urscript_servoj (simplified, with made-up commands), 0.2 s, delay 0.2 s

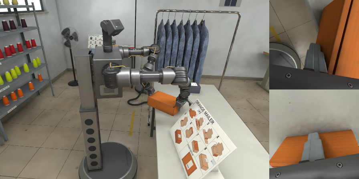R joints 95 11 -126 77 -41 14 33, 603 -78 38, 5 26 -96, -77 -61 -20, 0. L joints 95 3 -128 129 -72 -35 78, 417 135 36, 37 7 -93, 64 -74 20, 0. Torso joints 731. Base. Camera 53 -1151 795, 14 88 -45, 99 -15 2
right: servoj([1.6562, 0.1865, -2.1991, 1.3478, -0.7125, 0.2499, 0.5723])
right: rq_move(255)
left: servoj([1.6650, 0.0480, -2.2354, 2.2448, -1.2643, -0.6030, 1.3689])
left: rq_move(255)
set_torso([0.731])
set_base([0.000, 0.000, 0.0000])

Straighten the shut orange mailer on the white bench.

right: servoj([1.6525, 0.1944, -2.1938, 1.3504, -0.7126, 0.2468, 0.5844])
left: servoj([1.6631, 0.0723, -2.2276, 2.2266, -1.2461, -0.6107, 1.3058])
set_base([0.000, 0.000, 0.0001])
